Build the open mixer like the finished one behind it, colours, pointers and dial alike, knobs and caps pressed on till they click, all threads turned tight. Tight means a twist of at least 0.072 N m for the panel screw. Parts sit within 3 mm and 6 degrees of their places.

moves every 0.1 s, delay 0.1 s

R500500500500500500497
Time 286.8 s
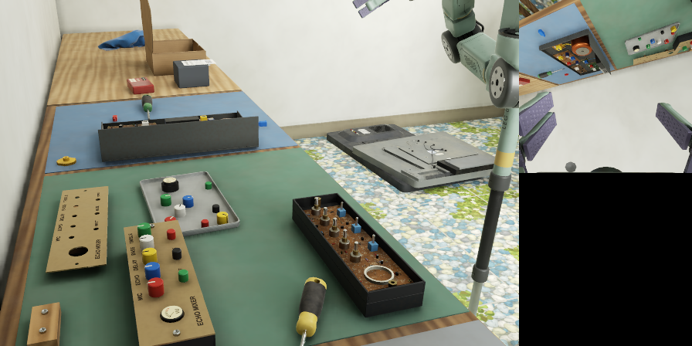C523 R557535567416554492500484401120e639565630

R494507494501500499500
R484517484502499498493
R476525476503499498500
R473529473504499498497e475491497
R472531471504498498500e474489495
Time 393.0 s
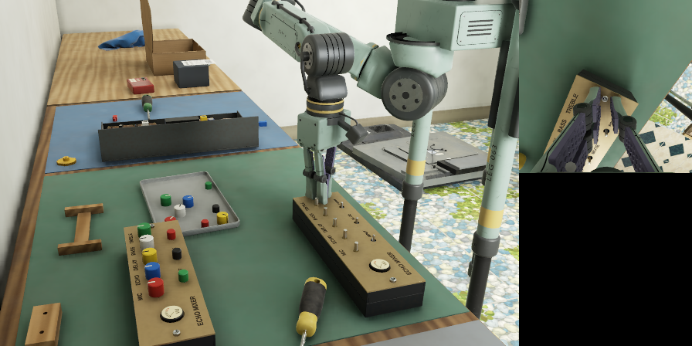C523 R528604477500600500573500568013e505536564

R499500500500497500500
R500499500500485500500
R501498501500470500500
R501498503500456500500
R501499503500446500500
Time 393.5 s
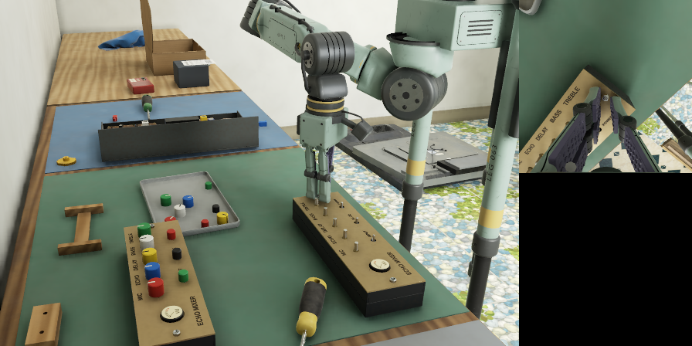C523 R529603478500600500541500591013e503542564

R501500503500441500500
R500500503500440500500
R499500503500441500500e493526497
R498500503500440500500e498512500
R498500502500442501500e499507501
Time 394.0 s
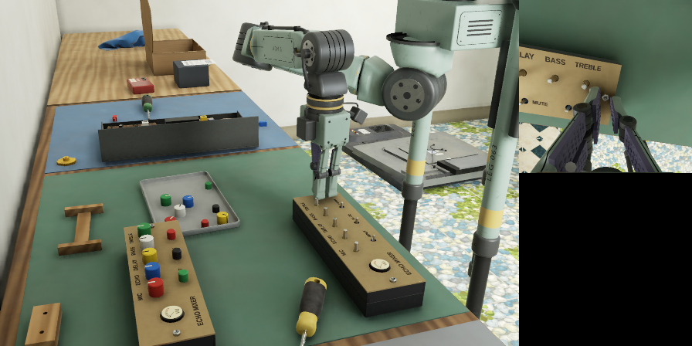C523 R528603479500600500437500578013e498556564

R498500502500442500500e501501502
R497500501500440500500e500504500
R496500501500439500500e502497502
R497500500500440500500e501498501
R497500499500441501500e501496501
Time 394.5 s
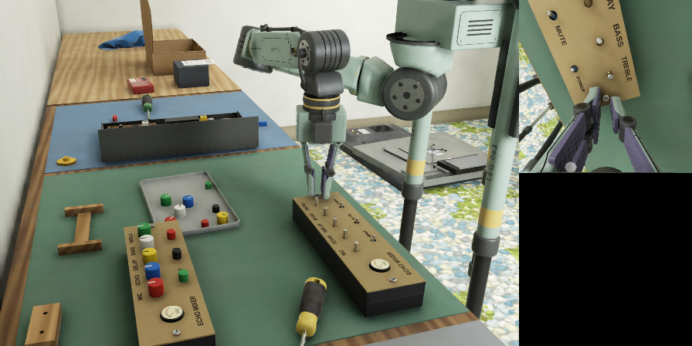C523 R527603480500600500402500479013e499557565

R497500498500442500500e499501498
R497500498500441500500e500498498
R498500497500441500500e498502496
R499500497500441500500e498501497
R500500497500441500500e497504496
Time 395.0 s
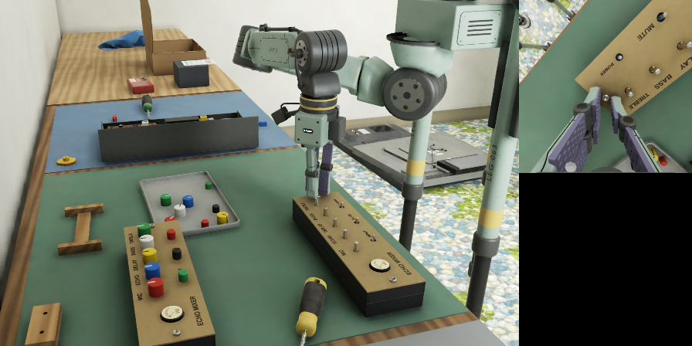C523 R526603478500600500473500404013e498557563

R500500497500439500500e499497497
R501500497500441500500e498500498
R501500497500441500500e499497499
R502500497500440500500e497503497
R502501498500441500500e499499498
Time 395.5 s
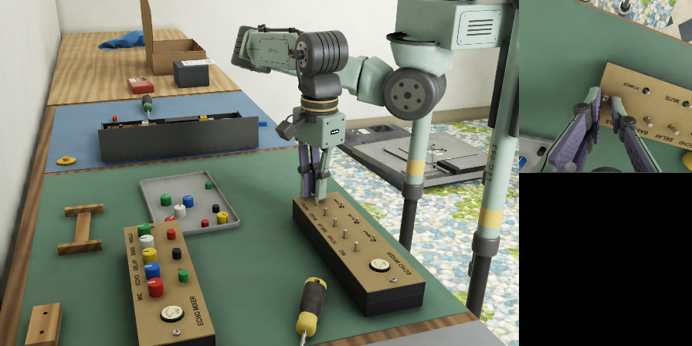C523 R526603477500600500574500433013e497557561

R503502499500450500500e499501498
R502502500500462500487
R501501499500478500500
R500500499500492500500
hold
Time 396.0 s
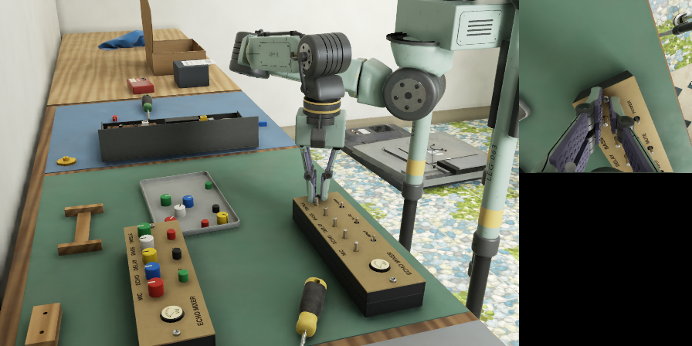C523 R527604477500600501599500485008e496560560

hold
hold
R500500500499503500500
R499500500499515500500e503493505
R499500500500528500500
